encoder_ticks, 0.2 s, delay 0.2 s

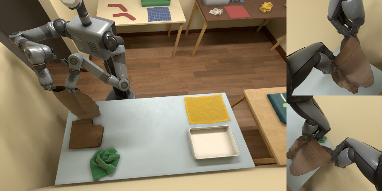R joints 72 61 -52 131 70 -80 36, 504 -39 565, 9 -17 -98, 71 70 -6, 0, tips 16 46 120, 24 54 124, 6 54 123, -13 50 121. L joints 36 32 -40 142 20 -115 77, 459 57 515, 8 -16 -98, -98 -16 -6, 1, tips 14 -35 124, 24 -51 125, 6 -54 127, -13 -48 121. Torso joints 909. Base. Camera 720 690 1329, -43 -18 -88, -37 93 0
2863,2743,1459,3534,2840,1139,2460,0,16,46,120,24,54,124,6,54,123,-13,50,121,2455,2416,1596,3662,2270,740,2926,1,14,-35,124,24,-51,125,6,-54,127,-13,-48,121,909,0,0,2048

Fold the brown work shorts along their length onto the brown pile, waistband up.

2863,2743,1460,3535,2841,1139,2460,0,21,68,109,22,37,116,6,47,120,-13,51,121,2456,2415,1596,3663,2270,739,2927,0,21,-71,107,22,-29,114,6,-40,119,-13,-48,121,909,0,0,2048
